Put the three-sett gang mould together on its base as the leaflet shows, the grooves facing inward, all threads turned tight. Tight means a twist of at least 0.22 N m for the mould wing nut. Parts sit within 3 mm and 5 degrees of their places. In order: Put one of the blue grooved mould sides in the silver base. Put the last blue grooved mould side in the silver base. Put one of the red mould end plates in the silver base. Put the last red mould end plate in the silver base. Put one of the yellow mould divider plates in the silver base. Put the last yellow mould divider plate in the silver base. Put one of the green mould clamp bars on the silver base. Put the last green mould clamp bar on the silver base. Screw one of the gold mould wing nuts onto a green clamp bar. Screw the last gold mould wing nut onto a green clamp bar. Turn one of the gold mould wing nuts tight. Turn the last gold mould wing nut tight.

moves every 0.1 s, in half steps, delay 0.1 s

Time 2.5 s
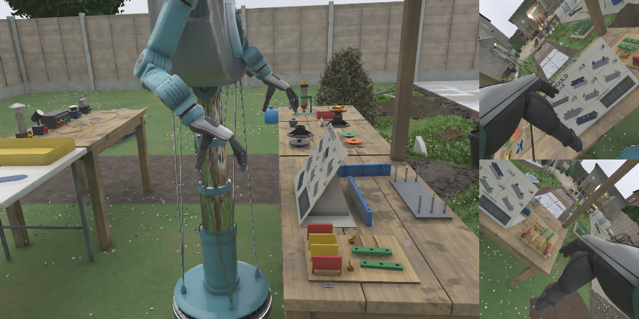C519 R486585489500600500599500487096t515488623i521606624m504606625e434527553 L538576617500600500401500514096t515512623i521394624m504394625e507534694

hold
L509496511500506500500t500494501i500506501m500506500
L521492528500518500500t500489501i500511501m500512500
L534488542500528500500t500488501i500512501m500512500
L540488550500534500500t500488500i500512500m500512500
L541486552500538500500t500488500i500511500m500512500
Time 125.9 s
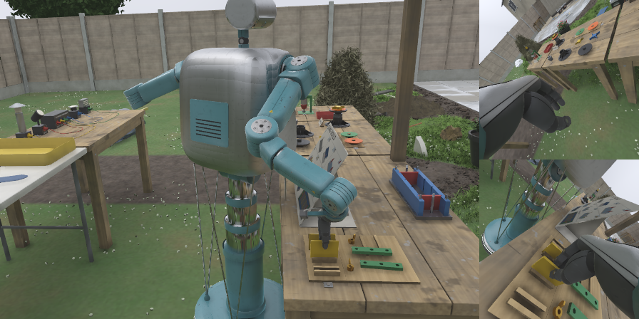C519 R557646492500600500509500600001t515539625i521555626m504556625e514574515 L453596733499600500437499422024t515473624i521434625m504434625e390566664

R545418521
R568428533
R585446540
R593462545
R599476547
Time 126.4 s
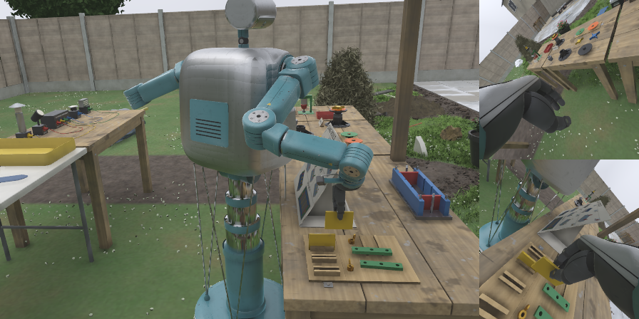C519 R570627498500600500509500600001t515539625i521555626m504556625e515568511 L453596733499600500437499422024t515473624i521434625m504434625e390566664

R601484548
R600492551
R599494552e574542494
R598496554e580546501
R597496557
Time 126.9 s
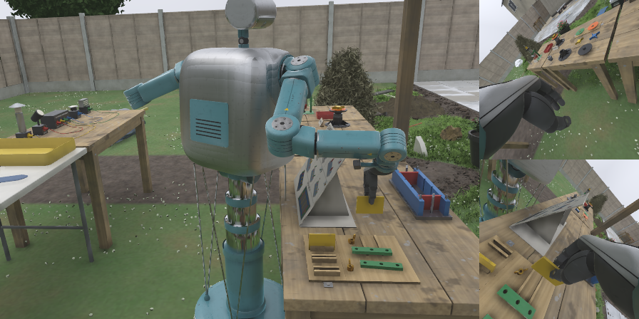C519 R596623512500600500509500600001t515539625i521555626m504556625e531573506 L453596733499600500437499422024t515473624i521434625m504434625e390566664

R594496560
R592494566
R589494569502500499500
R586496573
R581496575
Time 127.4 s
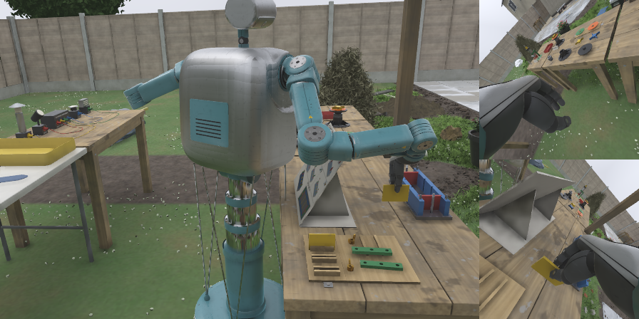C519 R621622528500600500509500600001t515539625i521555626m504556625e553579506 L453596733499600500437499422024t515473624i521434625m504434625e390566664

R578494579
R575494582
R574496585
R571496588
R568496590
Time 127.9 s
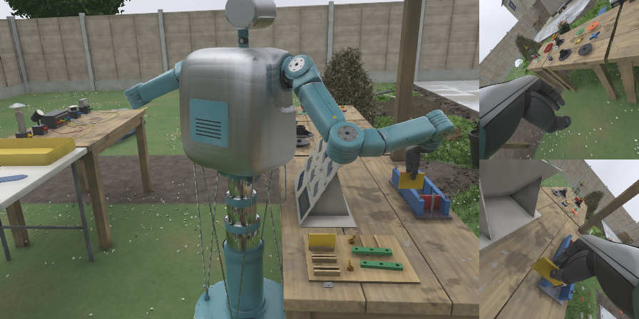C519 R641621550499600501509499600001t515539625i521555626m504556625e575580512 L453596733499600500437499422024t515473624i521434625m504434625e390566664

R568496590
R567498588
R564510587502502499500
R560524583
R547540564
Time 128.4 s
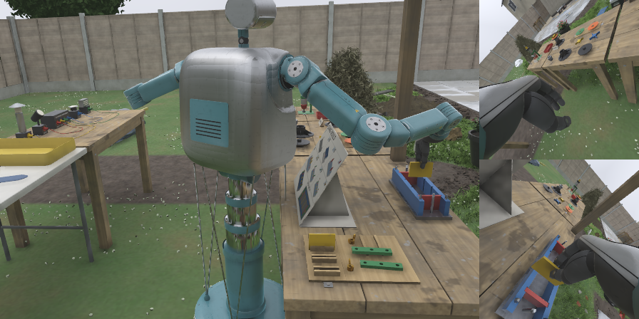C519 R659621573499600501509499600001t515539625i521555626m504556625e595577522 L453596733499600500437499422024t515473624i521434625m504434625e390566664

R533552542
R514552522
R503542507
R498524501
hold
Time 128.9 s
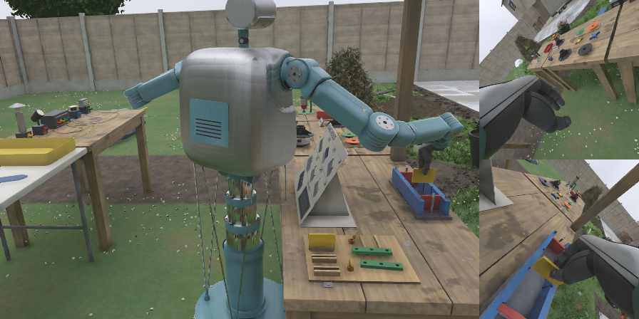C519 R667633583499600501510499600001t515539625i521555626m504556625e603580532 L453596733499600500437499422024t515473624i521434625m504434625e390566664

R500500500
hold
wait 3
R499504498501502497500
R499508498502504495500
R497508499
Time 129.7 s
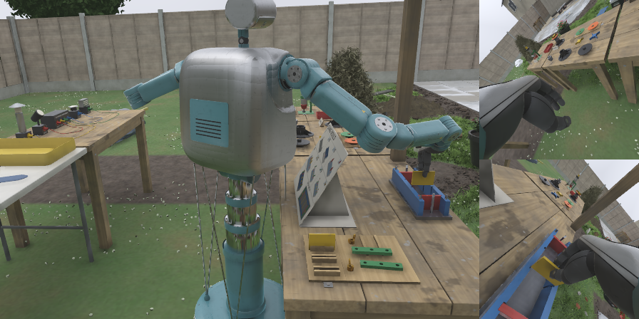C519 R667634583501600502511498599001t515539625i521555626m504556625e602580532 L453596733499600500437499422024t515473624i521434625m504434625e390566664

R498506501
R500506500t502512496m500495498
R500508500
R500510500
R500512500
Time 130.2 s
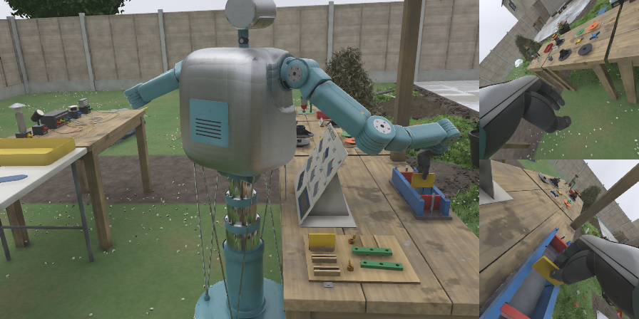C519 R666636583502600502512498599001t515539625i521555626m504556625e601582532 L453596733499600500437499422024t515473624i521434625m504434625e390566664

hold
hold
R500500500
hold
hold
R500516500
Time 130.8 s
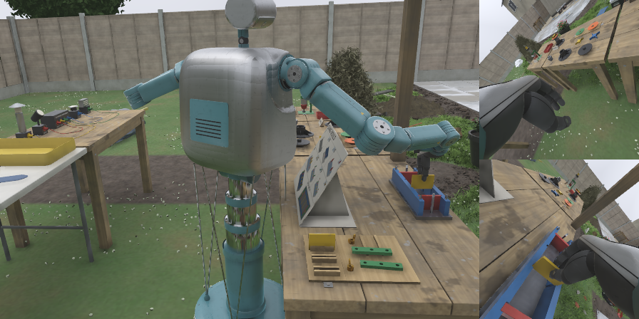C519 R666638583502600502511498599001t515539625i521555626m504556625e601582533 L453596733499600500437499422024t515473624i521434625m504434625e390566664

R500534500
R500544500
R500544500
R500536500
R500526500
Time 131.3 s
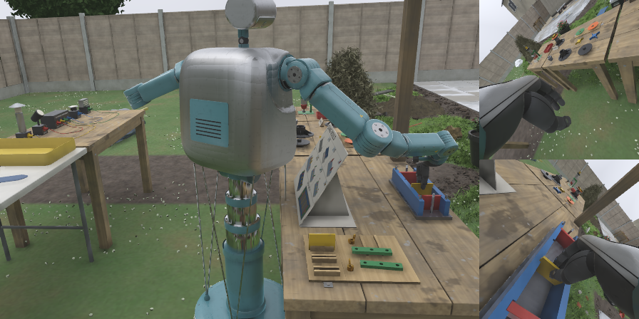C519 R666647583502600502511497599001t515539625i521555626m504556625e600585536 L453596733499600500437499422024t515473624i521434625m504434625e390566664

R500514500
hold
R500500500
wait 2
Rt501506499i499496499m500498499
Rt501500500i500499500m500499500
Rt500499500i500501500m500501500
Rt500499500i500502500m500502500
Rt500498500i500502500m500503500
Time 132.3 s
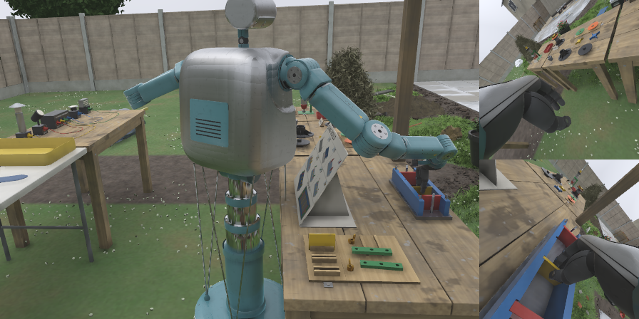C519 R666650583502600502511498599004t515537625i521556626m504557626e600586538 L453596733499600500437499422024t515473624i521434625m504434625e390566664

Rt500498500i500503500m500503500
Rt500494499i500505499m500504499
Rt500496499i500504499
Rm500501500
hold
hold
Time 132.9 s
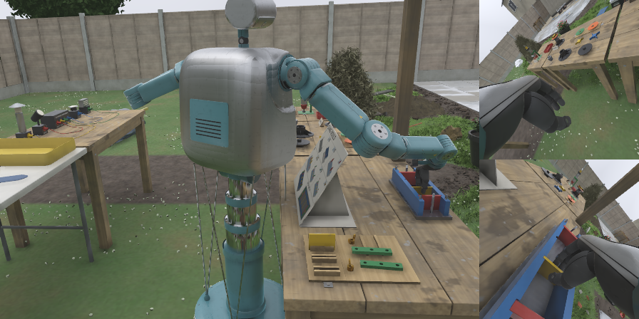C519 R666650583502600502512498599014t515532624i521562625m504561625e600586538 L453596733499600500437499422024t515473624i521434625m504434625e390566664

hold
R500478500t500496500i500503500m500504500
R499454498e500480471
R491430491i500503500
R481418482
R463420462
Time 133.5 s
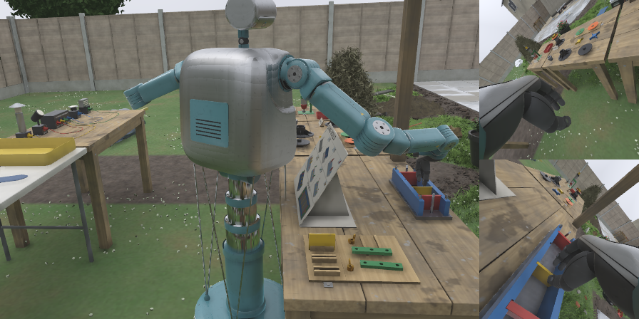C519 R665639582502600502512498599021t515528624i521565625m504565625e600583532 L453596733499600500437499422024t515473624i521434625m504434625e390566664

R445434444
R431454431
R425472422
R423486419
R420494418499498503500
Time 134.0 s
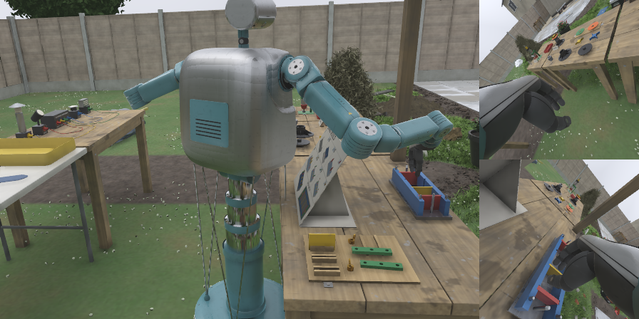C519 R650625566503600502512497599022t515528624i521565625m504565625e585579516 L453596733499600500437500422024t515473624i521434625m504434625e390566664

R419500419
R418502421
R415502425
R411502426
R410502429
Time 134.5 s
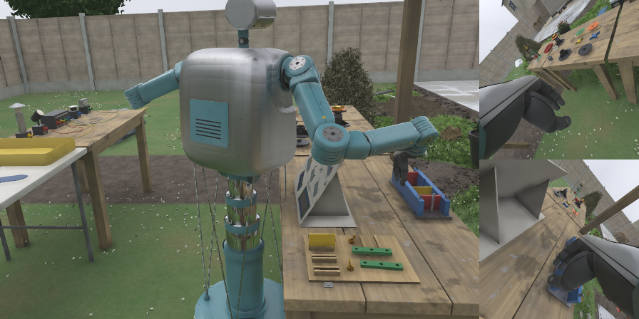C519 R628625545502600502511498599022t515528624i521565625m504565625e561580507 L453596733499600500437500422024t515473624i521434625m504434625e390566664

R408500434499498503500e409502504
R405500438e411502512
R404502440e413506520
R403502443498500501500e415504526
R401502448e418496527
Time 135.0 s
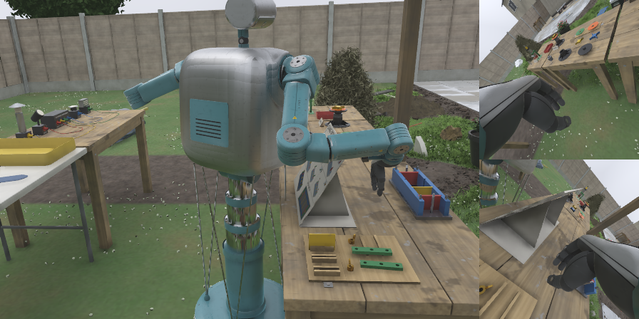C519 R603625528502600502510498599022t515528624i521565625m504565625e536579509 L453596733499600500437499422024t515473624i521434625m504434625e390566664

R400502449499500503500e421480521
R399502452499498503500e424474522
R398506455e425460519
R398512455e429436508
R402524455499500503500e442430503
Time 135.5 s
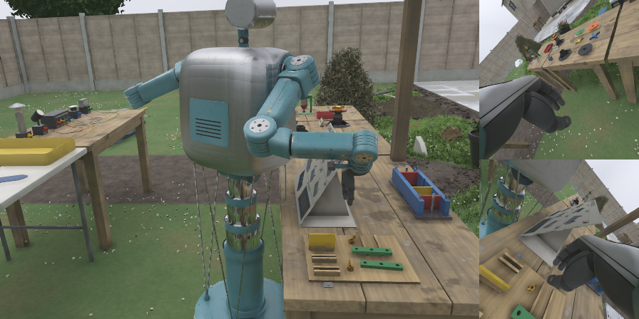C519 R576626515501600501509499600022t515528624i521565625m504565625e515574515 L453596733499600500437499422024t515473624i521434625m504434625e390566663

R411538459e457456511
R433552469e477486513
R458562480e494500505
R480556489e505500496
R494542496e510504493
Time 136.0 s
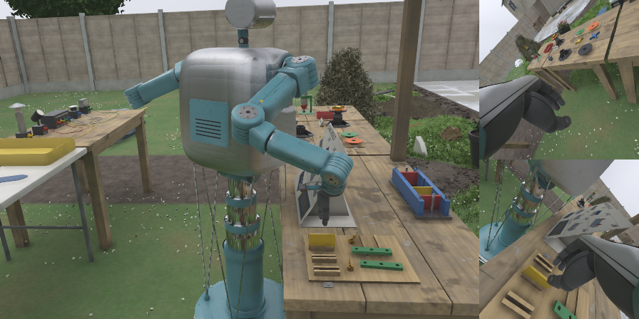C519 R558638506500600501509499600022t515528624i521565625m504565625e505565517 L453596733499600500437499422024t515473624i521434625m504434625e390566664

R500522500e506500495
Re500500500
hold
hold
R500500500
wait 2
R499520503e508502494
